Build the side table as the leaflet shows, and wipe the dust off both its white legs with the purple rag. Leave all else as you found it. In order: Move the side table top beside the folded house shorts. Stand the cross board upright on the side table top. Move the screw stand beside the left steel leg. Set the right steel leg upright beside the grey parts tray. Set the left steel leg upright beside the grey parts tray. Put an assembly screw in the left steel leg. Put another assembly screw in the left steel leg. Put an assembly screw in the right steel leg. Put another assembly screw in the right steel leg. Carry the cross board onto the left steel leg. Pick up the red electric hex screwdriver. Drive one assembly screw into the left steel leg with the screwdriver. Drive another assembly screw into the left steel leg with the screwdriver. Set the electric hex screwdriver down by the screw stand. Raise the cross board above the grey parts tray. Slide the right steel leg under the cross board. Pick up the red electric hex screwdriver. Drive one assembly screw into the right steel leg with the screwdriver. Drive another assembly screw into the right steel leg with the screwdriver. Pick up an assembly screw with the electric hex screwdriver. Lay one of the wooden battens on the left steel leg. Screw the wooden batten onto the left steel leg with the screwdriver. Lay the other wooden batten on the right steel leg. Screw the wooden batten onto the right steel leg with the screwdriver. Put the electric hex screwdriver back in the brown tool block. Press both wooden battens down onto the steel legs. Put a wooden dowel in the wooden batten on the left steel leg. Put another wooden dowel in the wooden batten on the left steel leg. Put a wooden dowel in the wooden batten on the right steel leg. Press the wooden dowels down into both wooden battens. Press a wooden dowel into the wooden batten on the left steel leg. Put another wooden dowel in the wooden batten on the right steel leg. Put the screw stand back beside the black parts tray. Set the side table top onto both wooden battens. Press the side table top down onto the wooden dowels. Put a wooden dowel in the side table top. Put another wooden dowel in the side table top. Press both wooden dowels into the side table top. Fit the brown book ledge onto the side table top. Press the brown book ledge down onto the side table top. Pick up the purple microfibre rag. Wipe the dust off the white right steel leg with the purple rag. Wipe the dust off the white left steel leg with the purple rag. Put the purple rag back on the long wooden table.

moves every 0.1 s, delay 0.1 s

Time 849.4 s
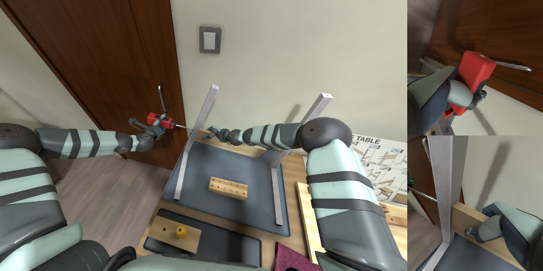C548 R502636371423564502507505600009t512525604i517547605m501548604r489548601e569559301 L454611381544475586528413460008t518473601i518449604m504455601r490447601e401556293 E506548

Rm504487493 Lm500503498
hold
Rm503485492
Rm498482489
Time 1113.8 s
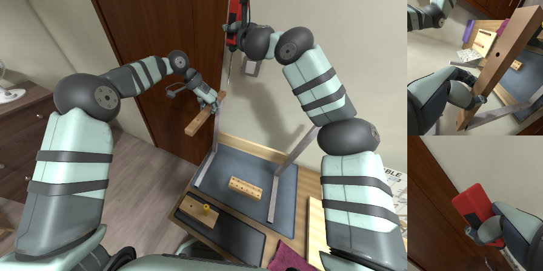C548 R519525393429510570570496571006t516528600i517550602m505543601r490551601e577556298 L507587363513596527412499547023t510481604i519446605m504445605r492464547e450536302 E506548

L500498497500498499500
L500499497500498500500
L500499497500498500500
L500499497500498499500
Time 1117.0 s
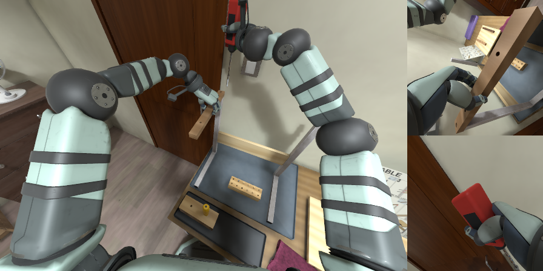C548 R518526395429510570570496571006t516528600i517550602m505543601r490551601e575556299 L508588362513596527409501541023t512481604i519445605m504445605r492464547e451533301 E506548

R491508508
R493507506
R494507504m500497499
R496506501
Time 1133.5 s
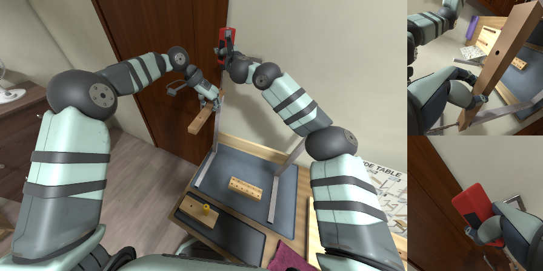C548 R514543399430510570570496571006t517528600i518550602m504543601r490550601e576565300 L508583363513596527409501541023t513481604i521446605m507445605r492464547e450534301 E506548

R500507499
R500508500
hold
R500508501
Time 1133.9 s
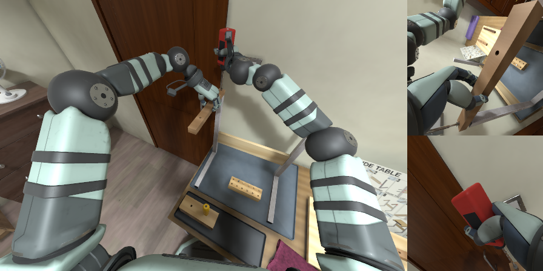C548 R514543399429510570570495571006t517528600i518550602m504543601r490550601e576566301 L508583363513596527409501541023t513481604i521446605m507445605r492464547e450534302 E506548

R500508501499501500500
R500508500
R501508500
hold
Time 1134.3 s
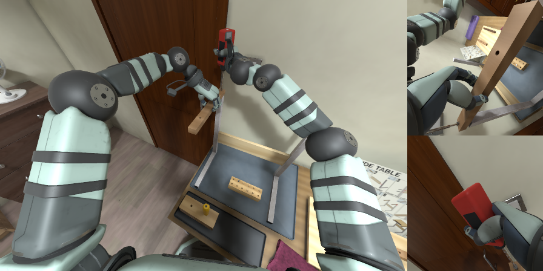C548 R514544399429510569569495572006t517528600i518550602m504543601r490550601e576566301 L508583363513596527409501541023t513481604i521446605m507445605r492464547e450534302 E506548

Rt503534481i499477489
hold
R501507500
R501507500i500478490
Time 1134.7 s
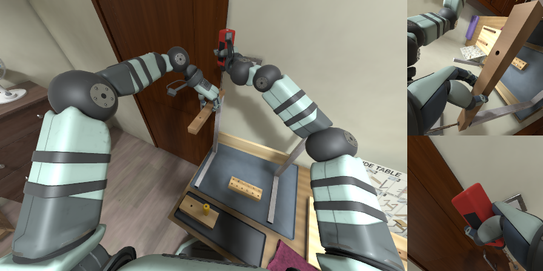C548 R514544399429510569569495572006t517528600i517550602m504543601r490550601e576566301 L508583363513596527409501541023t513481604i521446605m507445605r492464547e450534302 E506548

hold
hold
hold
R501506500
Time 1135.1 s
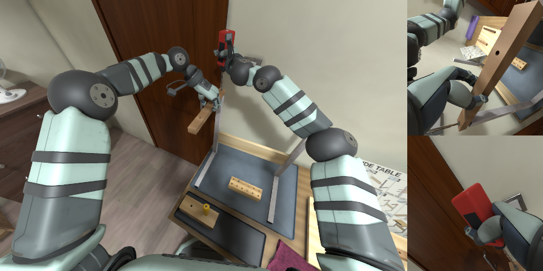C548 R514544399428510569569495572006t517528600i517550602m504543601r490550601e577566301 L508583363513596527409501541023t513481604i521446605m507445605r492464547e450534302 E506548

hold
L500500498
R501506500
L500500498
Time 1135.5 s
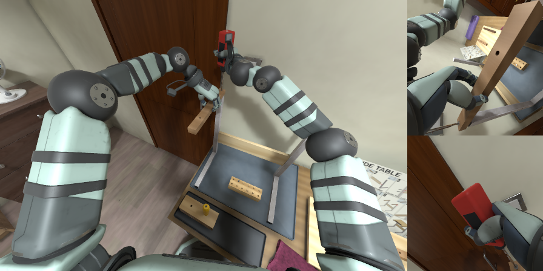C548 R514545399428510569569495572006t517528600i517550602m504543601r490550601e577566300 L508584363513596527409501541023t513481604i521446605m507445605r492464547e450534302 E506548

hold
L499500499
R501505499 L499500499
R501505499
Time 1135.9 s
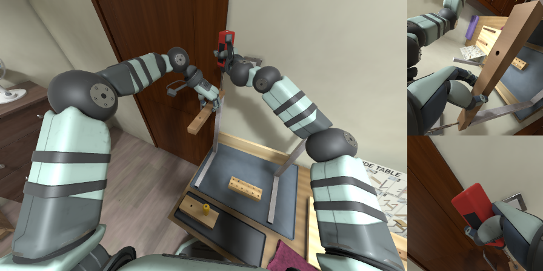C548 R514545399428510569569495572006t517528600i517550602m504543601r490550601e577566300 L508584363513596527409501541023t513481604i521446605m507445605r492464547e450534302 E506548

L500500498
R501505500 Lt508452471m497524487
L500500498
hold
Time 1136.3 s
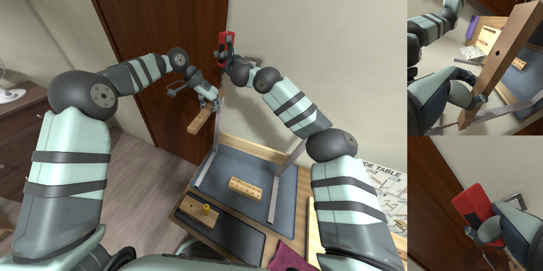C548 R514545399428510569569495573006t517528600i517550602m504543601r490550601e577567300 L508584363513596527409501542023t513481604i521446605m506445605r492464547e450534302 E506548

hold
R501504499 L499500498
L499500498
hold
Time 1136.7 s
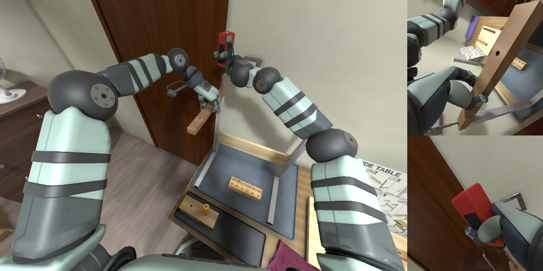C548 R514546399428510569569495573006t517528600i517550602m504543601r490550601e577567300 L508584363513596527409501542023t513481604i521446605m506445605r492464547e450534301 E506548

hold
hold
hold
hold
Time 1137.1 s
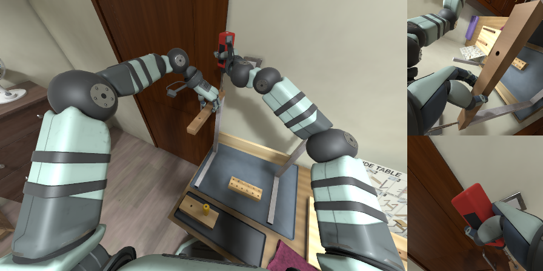C548 R514546399428510569569495573006t517528600i517550602m504543601r490550601e577567300 L508584363513596527409501542023t513481604i521446605m506445605r492464547e450534301 E506548

L499500499
hold
hold
L500499498
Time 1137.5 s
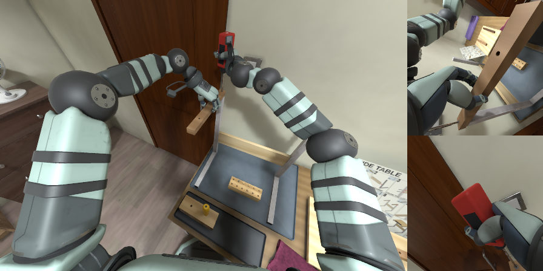C548 R514546399428510569569495573006t516528600i517550602m504543601r490550601e577567300 L508585363513596527409501542023t513481604i521446605m506445605r492464547e450534302 E506548

L500499498500499500500
hold
hold
hold
